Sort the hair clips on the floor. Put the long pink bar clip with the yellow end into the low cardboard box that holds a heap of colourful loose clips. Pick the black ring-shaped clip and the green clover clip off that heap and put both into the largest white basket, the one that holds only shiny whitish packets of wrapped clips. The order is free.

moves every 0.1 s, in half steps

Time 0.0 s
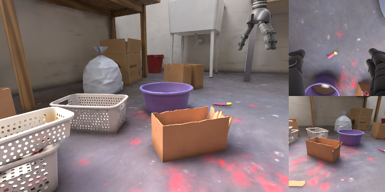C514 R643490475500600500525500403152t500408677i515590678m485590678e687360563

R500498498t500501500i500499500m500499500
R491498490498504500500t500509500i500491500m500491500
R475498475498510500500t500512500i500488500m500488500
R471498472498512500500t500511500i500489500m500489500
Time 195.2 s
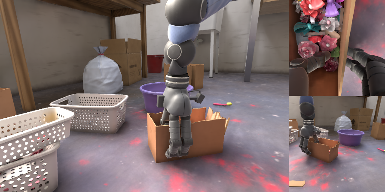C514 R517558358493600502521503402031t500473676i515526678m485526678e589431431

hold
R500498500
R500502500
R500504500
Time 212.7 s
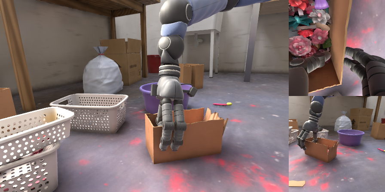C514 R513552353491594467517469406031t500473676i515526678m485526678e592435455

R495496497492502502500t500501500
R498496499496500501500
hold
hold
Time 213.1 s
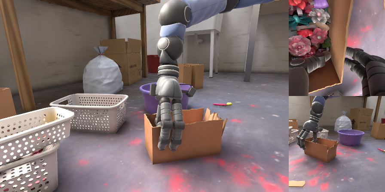C514 R512551353491593465517467407030t500474676i515526678m485526678e593436458

R502498500
hold
R502498500t500499500
R504500499
hold
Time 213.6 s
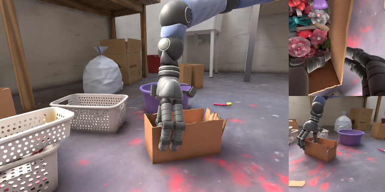C514 R513552353491593465517467407030t500473676i515526678m485526678e593437458

hold
R500496500
hold
R502494500
R507492502502496500500
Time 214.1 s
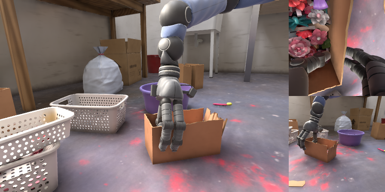C514 R513552353491593465517467407031t500473676i515526678m485526678e593437458

R507492504506492499500t500492500i500508500m500508500
R507496504510486498500
R509500502512480497500
R509502502514478497500
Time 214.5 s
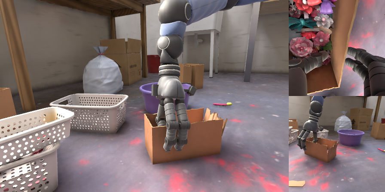C514 R515552354495595470526472408045t500466676i515533678m485533678e591434453

R509504504517476496500
R509504502519474495500e490478424
R509502502517476496500e493480428
R509500502516478496500
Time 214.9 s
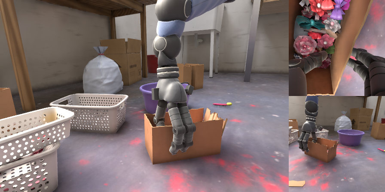C514 R517554355503598482543482411046t500465676i515534678m485534678e589429440

R505498503512482499500
R504502501508488500500
R502500501506494499500
R502498500
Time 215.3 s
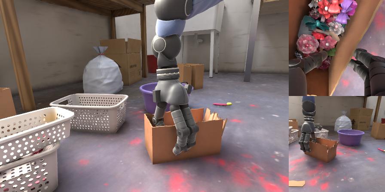C514 R518554356506599488551487415046t500465676i515534678m485534678e589428433

hold
hold
R502498500
R502500500
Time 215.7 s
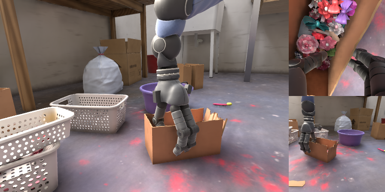C514 R518554356506599489551487415046t500465676i515534678m485534678e589428432

R500504502
R500506502
R500506502
R500504502
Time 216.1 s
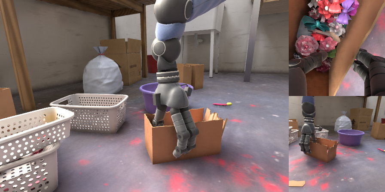C514 R518556356506599489551487415046t500465676i515534678m485534678e589429432

R500502500
R500502500
R502502500
R502502500
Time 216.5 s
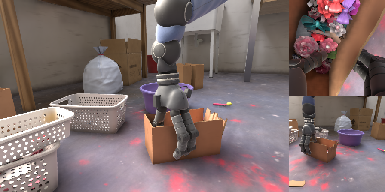C514 R518557356506599489551487415046t500465676i515534678m485534678e589430432

R500502500
hold
hold
hold
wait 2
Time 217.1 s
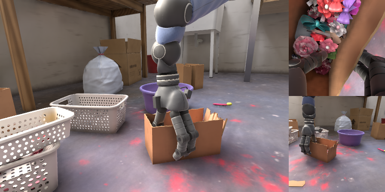C514 R518558356506599489551487415046t500465676i515534678m485534678e589430432

R500496502
hold
hold
hold
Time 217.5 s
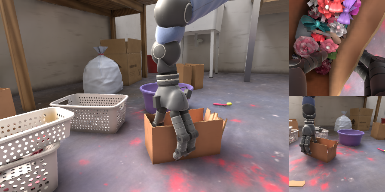C514 R518558356506599489551487415046t500465676i515534678m485534678e589430432

hold
R502496501
R504496501
R506498501
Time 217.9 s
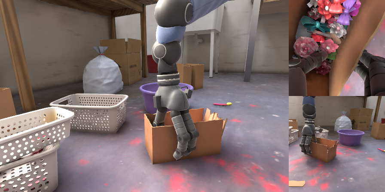C514 R519558356506599489551487415046t500465676i515534678m485534678e589430433

R506498501
R506496501
hold
hold
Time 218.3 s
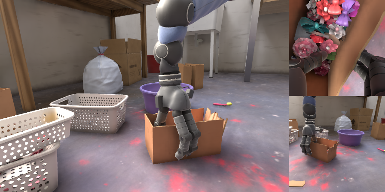C514 R519558356506599489551487415046t500465676i515534678m485534678e589430434

hold
R504498501500492502500t500498500i500502500m500502500
R508498500499484506500t500495500i500503500m500503500
R510496500500482508500i500503500m500503500
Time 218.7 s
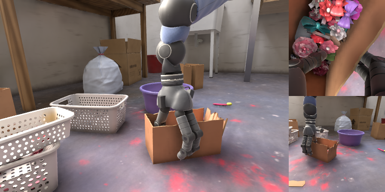C514 R520558357504599489558489419050t500463676i515535678m485535678e589429435

R508496500499480506500t500494501i500504500m500504500
R508498500499480506500
R509498502499482506500t500499500
hold
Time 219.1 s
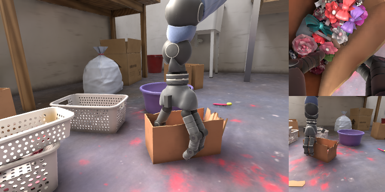C514 R522558357501599489569492428057t500459677i515538678m485538678e589427438

hold
Rt500501500
hold
R502496500500498500500
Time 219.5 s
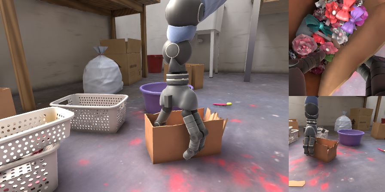C514 R522558357501599489569492428057t500460677i515539678m485539678e589427439

R502496500495498497500
R502494500491496496500
R500492500490496494500
R500492498490496494500
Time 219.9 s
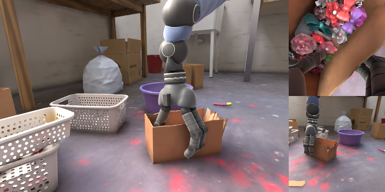C514 R522557356505598483571485431057t500460677i515539678m485539678e589427441

R502494500488496493500
R502492500488496493500
R500492500488496495500
R500492498491496496500
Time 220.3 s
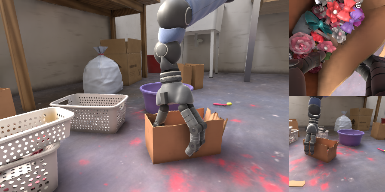C514 R523556356510596475572476435057t500460677i515539678m485539678e590429444

R500494500495498497500
R500496500498498499500
hold
hold
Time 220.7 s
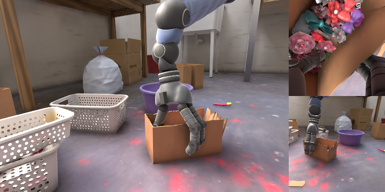C514 R523556356512596474573474437057t500460677i515539678m485539678e590429444

R500496498498500499500
R501496498
R501496498496498499500
R501494498495498497500
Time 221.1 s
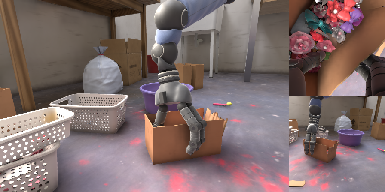C514 R523556355513595471573471438057t500460677i515539678m485539678e590430445

hold
hold
hold
R501496496500504500500
R500492492500506498500
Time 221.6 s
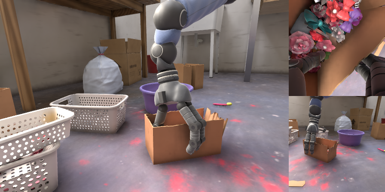C514 R523555355514595471572470437057t500459677i515539678m485539678e590430445

R501490494500504498500
R503488495498504499500t500501499
R503490495t500501500
R501490498498502499500
